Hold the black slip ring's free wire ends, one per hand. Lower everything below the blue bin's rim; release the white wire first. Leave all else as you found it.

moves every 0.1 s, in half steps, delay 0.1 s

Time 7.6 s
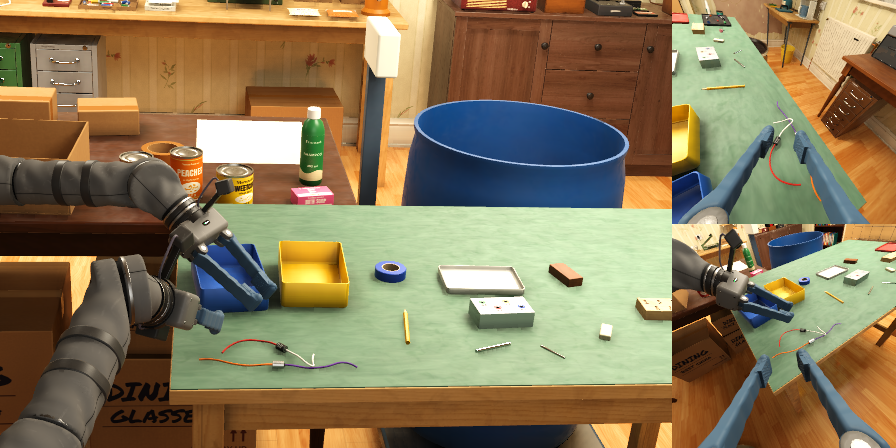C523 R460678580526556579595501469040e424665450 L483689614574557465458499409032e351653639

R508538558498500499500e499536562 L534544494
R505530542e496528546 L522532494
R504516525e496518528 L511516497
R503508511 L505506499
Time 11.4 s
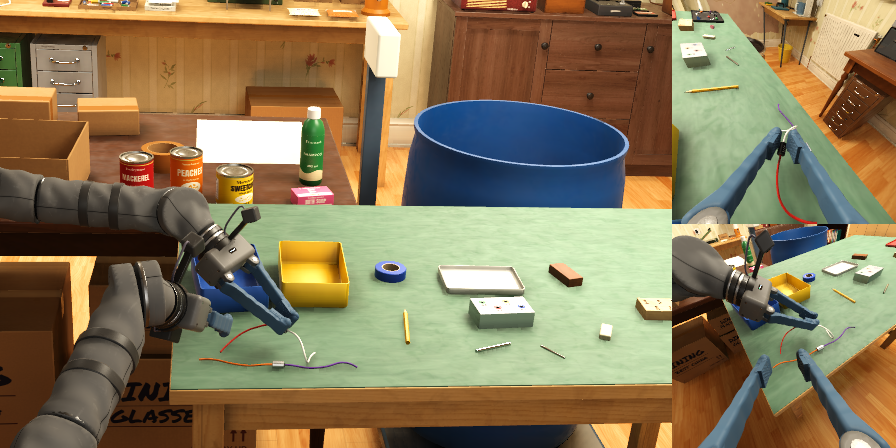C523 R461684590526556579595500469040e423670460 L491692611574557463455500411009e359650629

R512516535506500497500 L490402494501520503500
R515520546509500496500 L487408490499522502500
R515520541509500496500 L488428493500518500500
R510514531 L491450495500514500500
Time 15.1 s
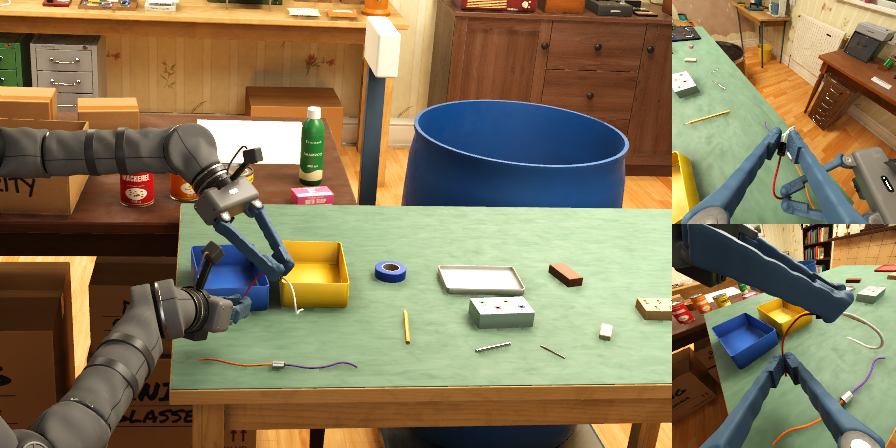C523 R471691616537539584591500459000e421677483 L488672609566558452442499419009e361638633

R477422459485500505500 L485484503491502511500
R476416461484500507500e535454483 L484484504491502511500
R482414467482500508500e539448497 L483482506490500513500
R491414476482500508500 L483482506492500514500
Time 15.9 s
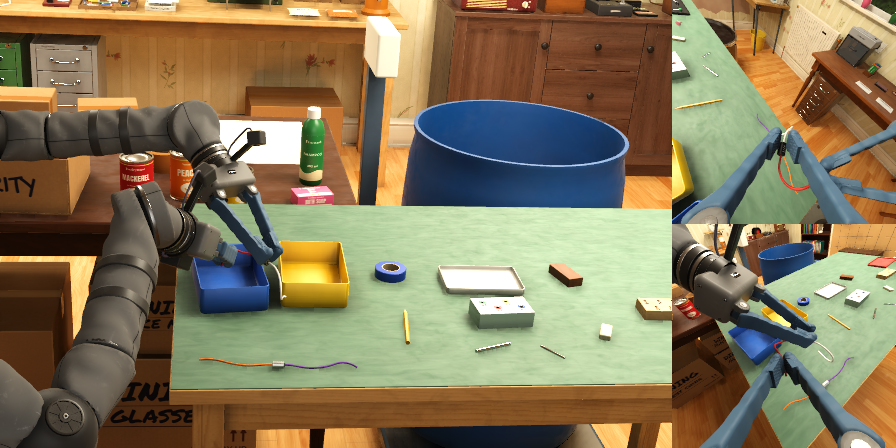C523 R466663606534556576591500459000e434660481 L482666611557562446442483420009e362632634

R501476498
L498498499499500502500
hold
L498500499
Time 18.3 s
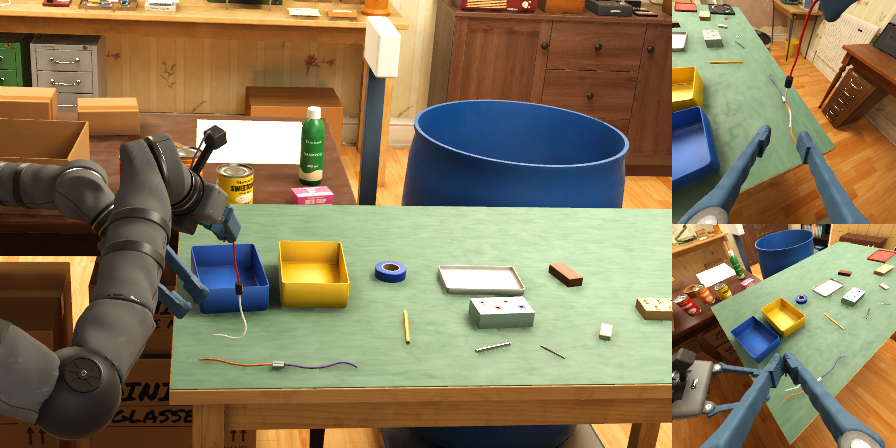C523 R467653605532563571591500459000e438650484 L452690612575559470463500407041e324659656

hold
hold
hold
hold
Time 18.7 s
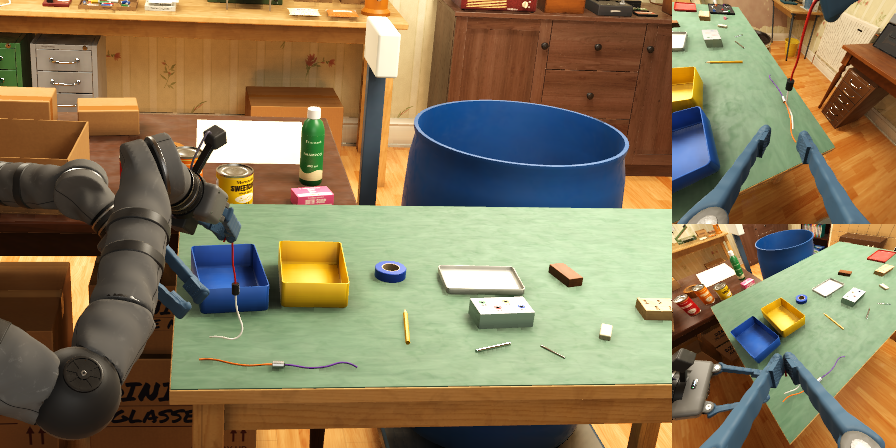C523 R467653605532563571591500459000e438650484 L452690612575560470463500407041e324659656

hold
hold
hold
hold
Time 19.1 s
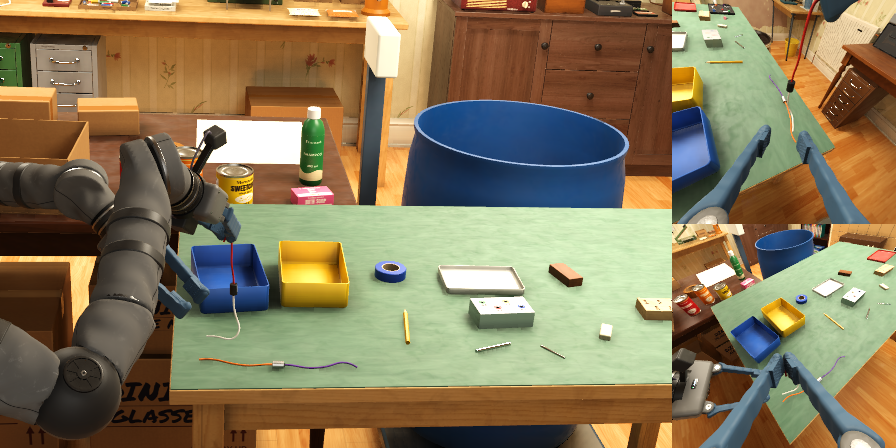C523 R467653605532563571591500459000e438650484 L452690612575560470463500407041e324659656

hold
L505512491500498500496
L512526479502496501491
L522540466501492503500
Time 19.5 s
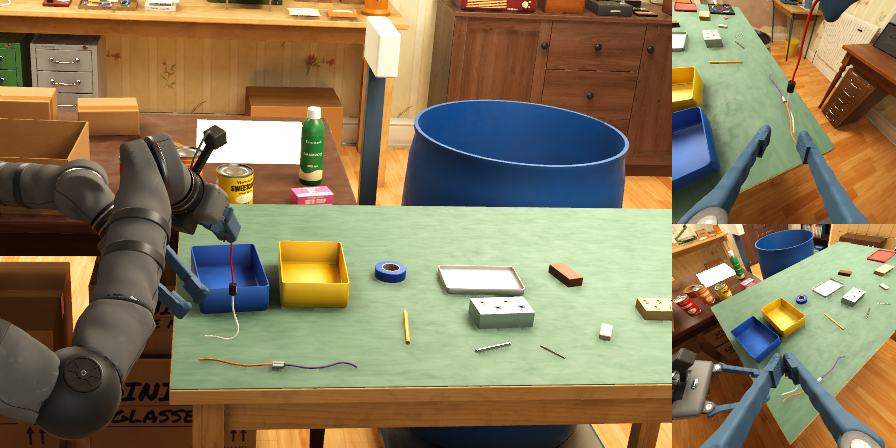C523 R467653605532563571591500459000e438650484 L453691611575560471463500407041e325660655

L529544461502492504486
L536536466
L541522473501496503500
L538510483
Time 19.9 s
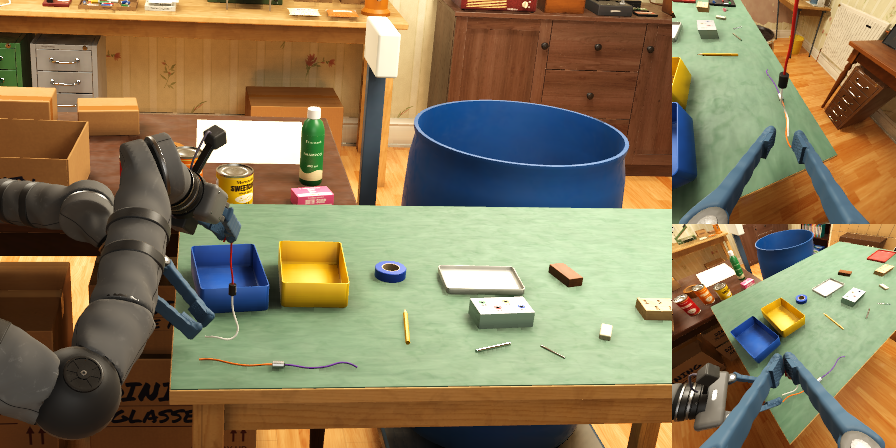C523 R467653605532563571591500459000e438650484 L458698605575561474467500406026e332663648

L529504489
L516502496
hold
hold
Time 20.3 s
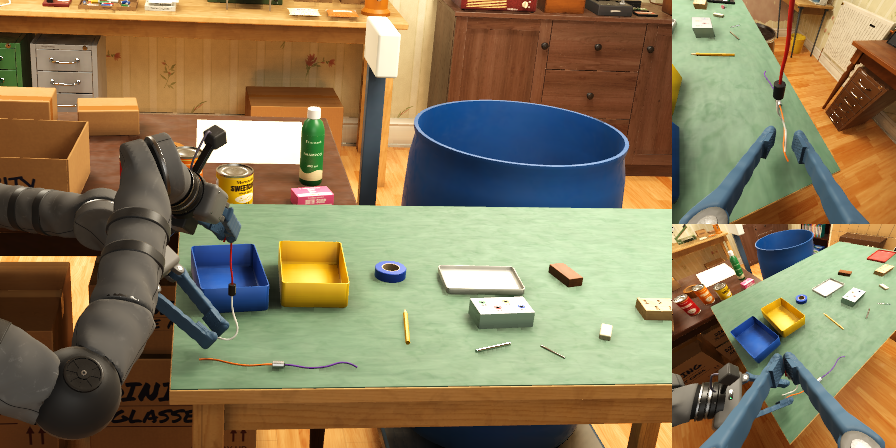C523 R467653605532563571591500459000e438650484 L463699603574562474468500405026e335663646

L500500500501500498474
hold
L500500500500500500500
hold
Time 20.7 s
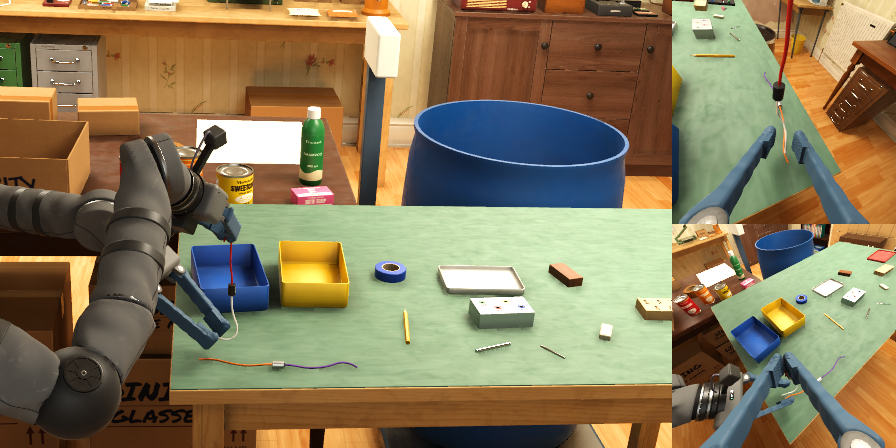C523 R467653605532563571591500459000e438650484 L463699603575561475468500405026e335663646

hold
hold
hold
hold
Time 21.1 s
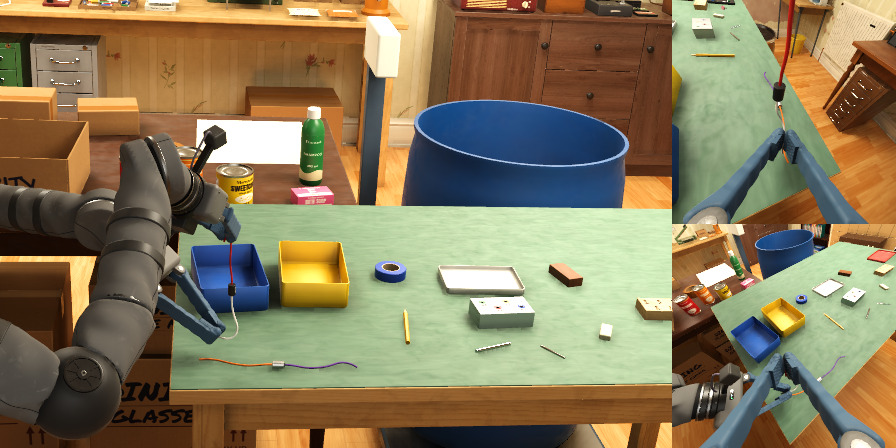C523 R467653605532563571591500459000e438650484 L463699603575562475468500405000e335663646

hold
hold
L499492502
R500504500 L499484506
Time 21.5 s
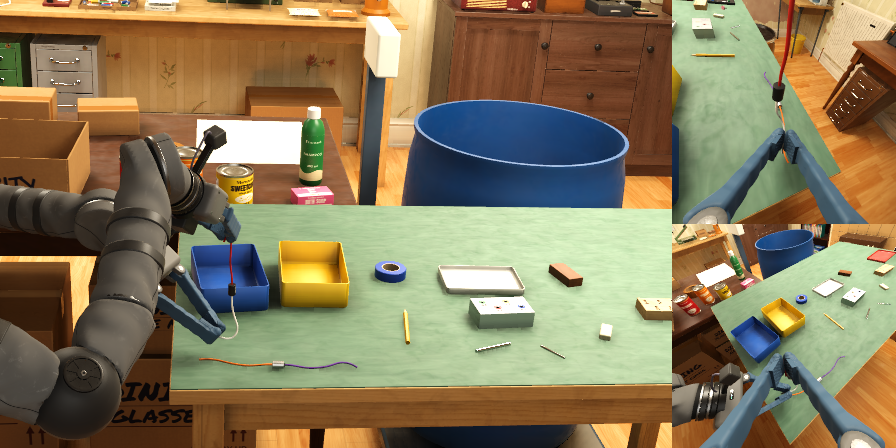C523 R467653605532563571591500459000e438650484 L463698603575562475468500405000e335663646

R501510503 L500468516500496500500
R500518507 L497454529499494502500
R498530515 L497438545501488503500
R496540523e487528518 L494430561500484504500
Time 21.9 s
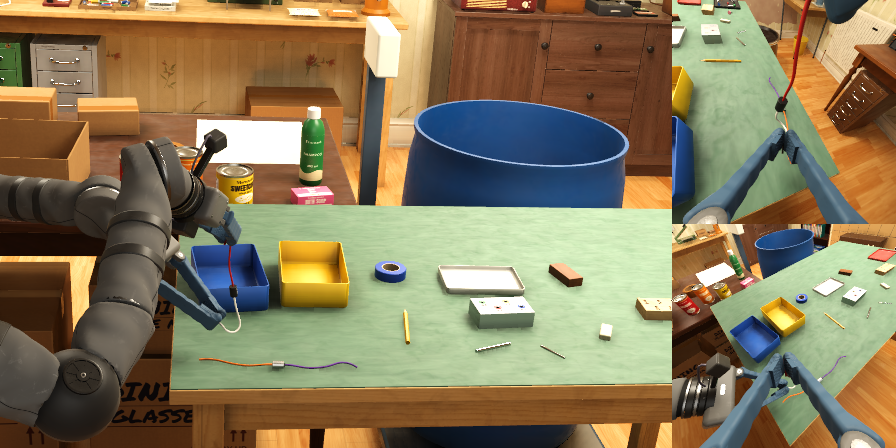C523 R467656606532563571591500459000e438652485 L463691607575562477471500404000e335659649

R496546535 L493430579500478504500
R495546548 L491436594500474507500
R492542565497500501500 L490448605500472507500
R490534577 L489458611500470507500
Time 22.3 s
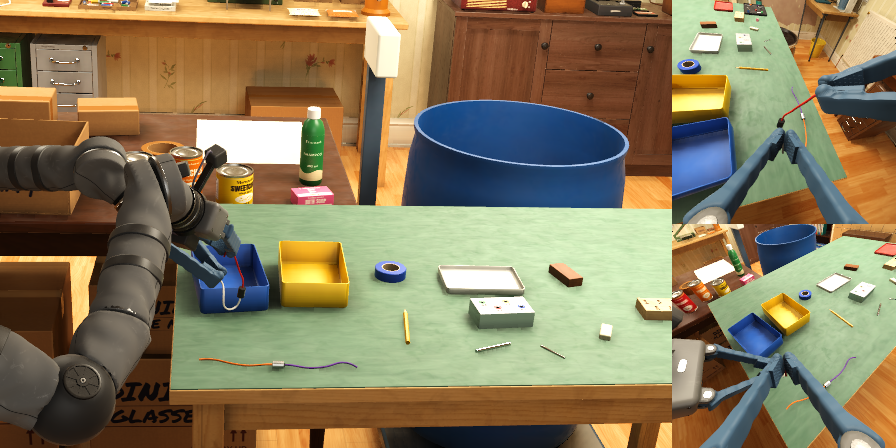C523 R466665614531563571591500459000e435656492 L461679623575565489486499401000e333651655

R488522592495498501500 L486472616500470507500
R487516599495498501500 L486478619500470507500
R487510606495500501500 L487484622501470505500
R484512607495500501500 L486486624501470505500
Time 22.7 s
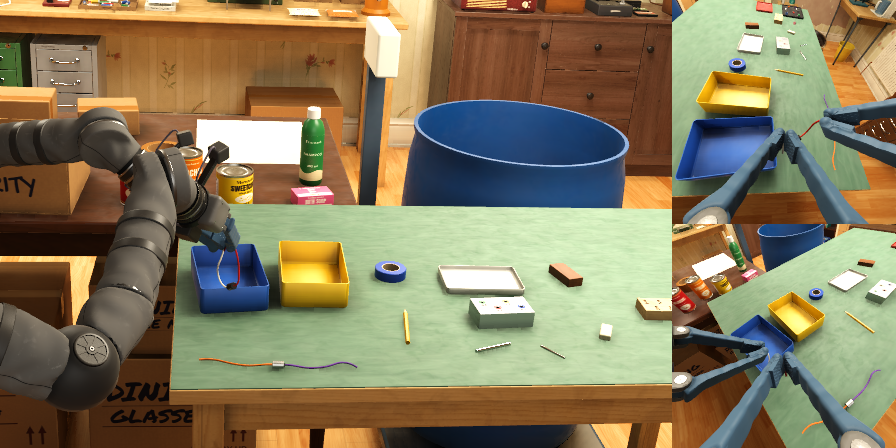C523 R464668631530566569592500460000e433654509 L459675645573568503505499400000e330646659

R486510608495500501500e467474608 L484486623500470507500
R486510603495500501500 L484484620500472507500
R488508592496500502500 L487488606500474504500
R490506577497500501500 L489490591500478504500
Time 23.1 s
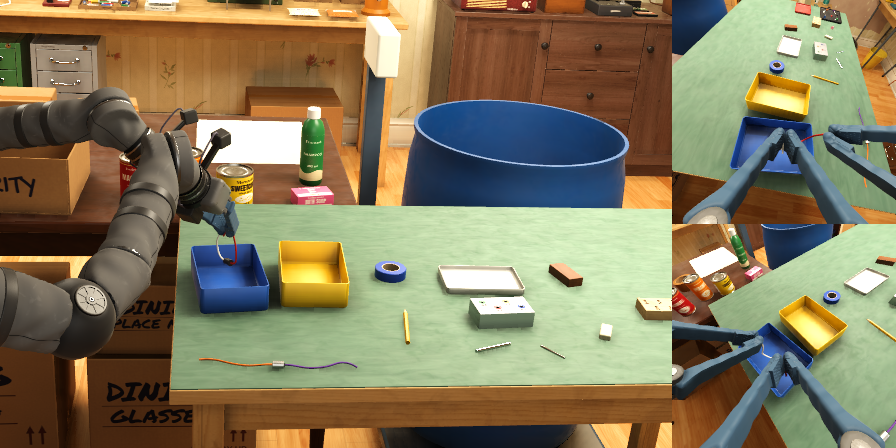C523 R462670648528569567592500461000e428650524 L457672664569571514520499402000e329642661

R493506556497500501500 L492494565501484503500
R494504538 L494494543501488503500
R498500520 L497496521
L498498511502496501500
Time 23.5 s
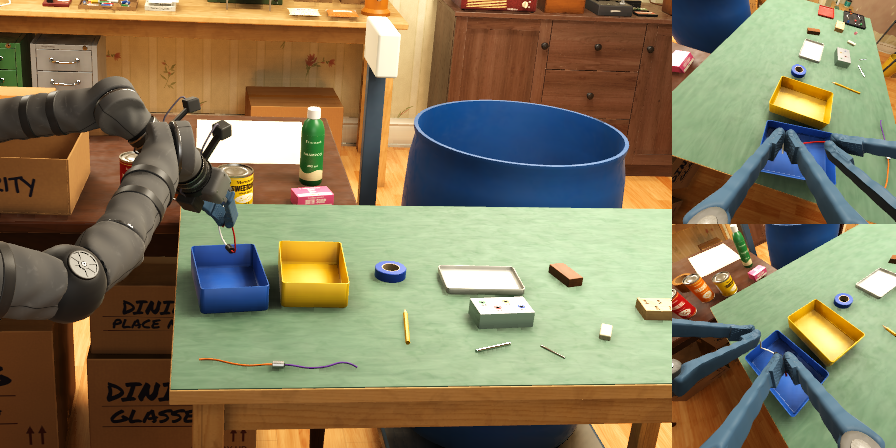C523 R460671658528570566592500461000e422644536 L455671676566572521530499405000e329639662

hold
hold
hold
hold
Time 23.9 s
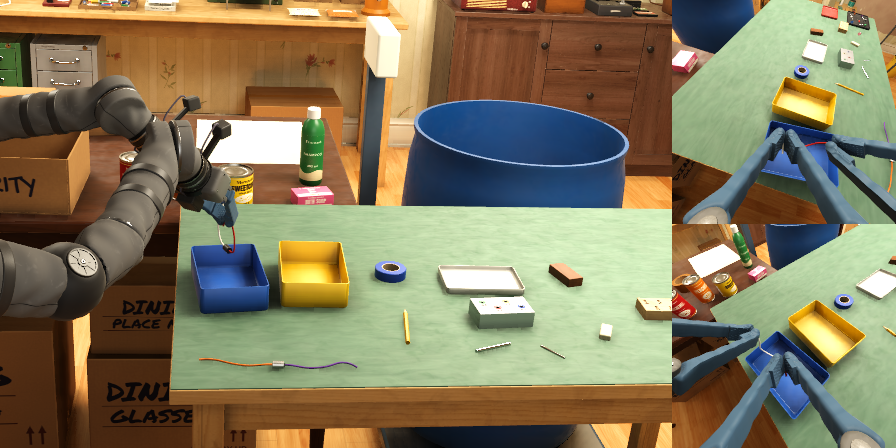C523 R460671658528570566592500461000e422644537 L455671676566572521531500405000e329639662

hold
R500502500 L501502498
R502512501 L501512498
R503526502497500501500 L503526499499500502500
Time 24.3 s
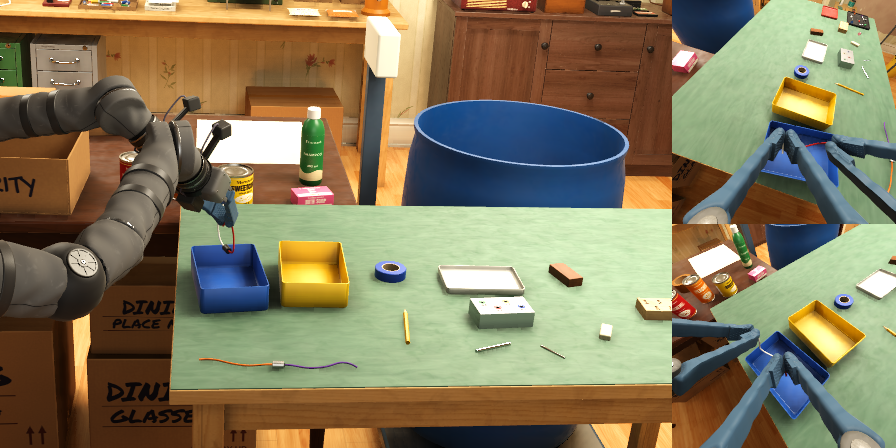C523 R460671658528570566592500461000e422644536 L455672676566572521531500405000e330639662

R503550502495500501500 L503550502498498503500
R506570501492500502500 L505570503499498506500
R509586501491502504500 L506586501498498508500
R511590502491502504500 L507590500498498508500
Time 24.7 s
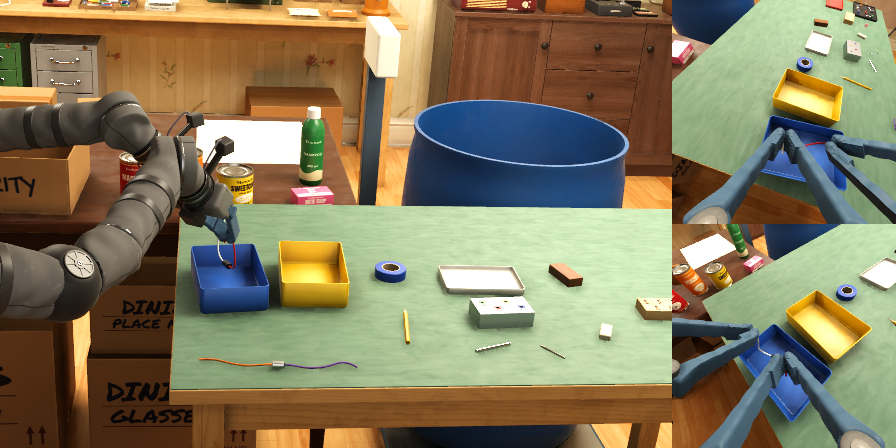C523 R462683659527573562592500460000e420646539 L456683676564574521532500405000e331643659

R508588502491502504500 L506588501499498506500
R507582500 L506582501499498506500
R504570500495500501500 L503570502
R503558499 L502556501
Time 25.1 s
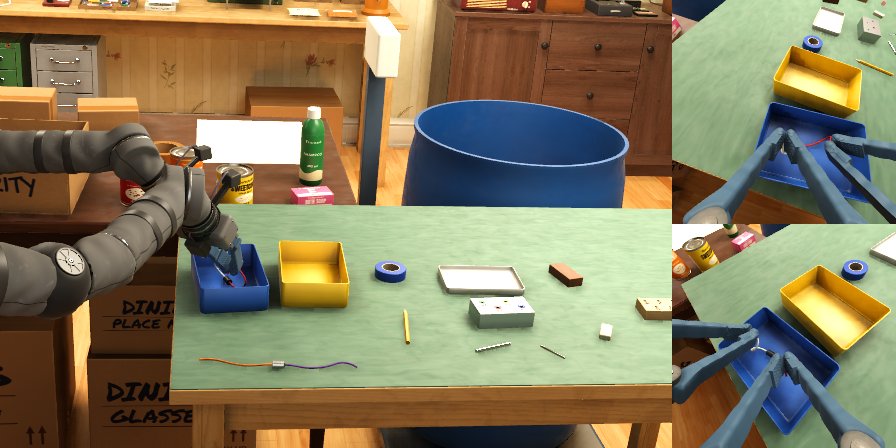C523 R463696659526576559592500460000e416647542 L457696677561577521532500405000e334647656

R502540501497500501500 L500542500
R502526501 L502526501
R500512500 L501514498499500502500
R500504500
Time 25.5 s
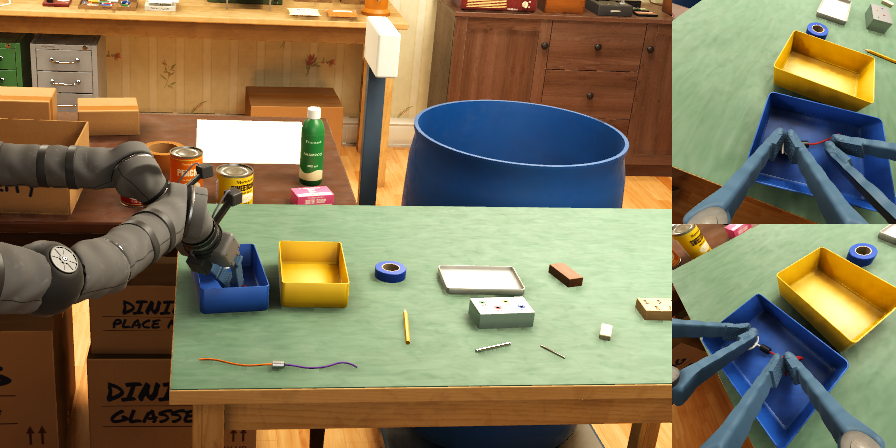C523 R463704659525577558592500460000e413648545 L457704677560577521533500405000e335651654

hold
hold
hold
hold
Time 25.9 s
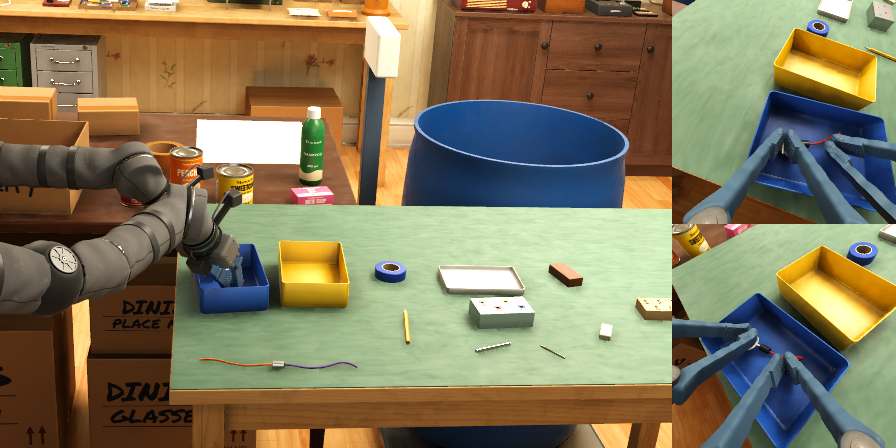C523 R463704659526577558592500460000e413648545 L457704677560578521533500405000e335650654

hold
L500500500500500500514
hold
hold
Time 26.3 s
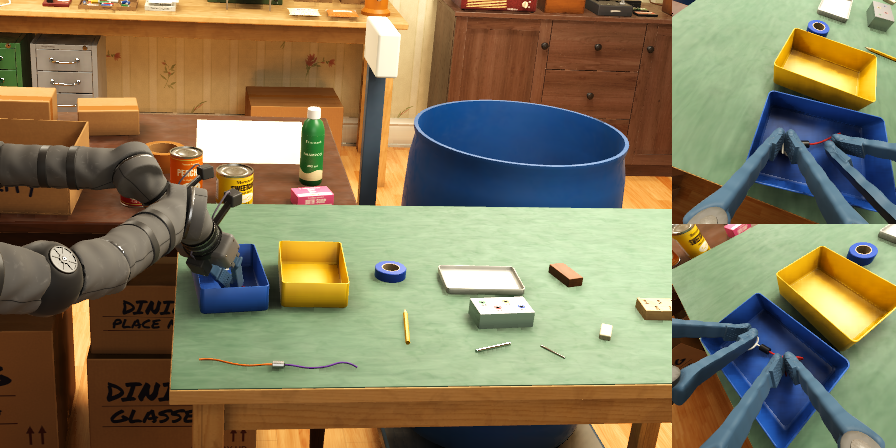C523 R463704659526577558592500460000e413648545 L457704677560578521533500405000e335650654

hold
hold
hold
hold
L494498499497500505500
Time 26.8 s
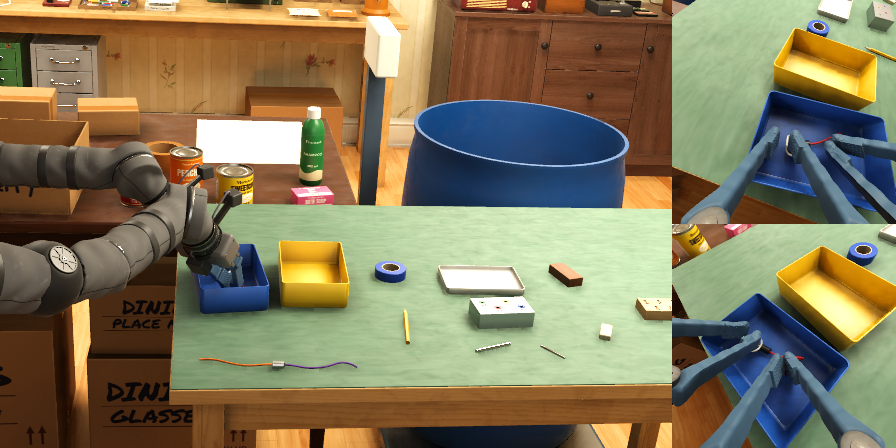C523 R463704659526577558592500460000e413648545 L457704677560578521533500405014e335650654

L487490495497500510500
L477476491497500510500
R500500500500500500514 L469460489
L463442488501500498500
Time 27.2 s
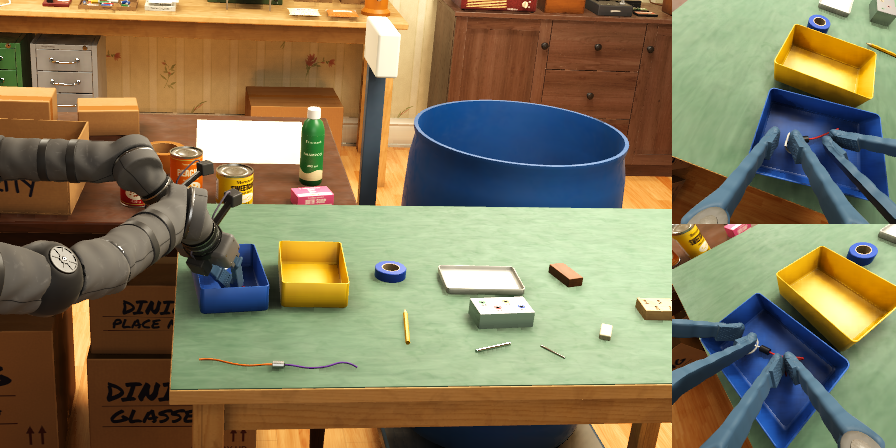C523 R463704659526577558592500460000e413648545 L454700675556581519533500406014e334648656

L461428487503500490500e442494536
L460416486507500481500
L461412487507500476536
L467422490507500476500
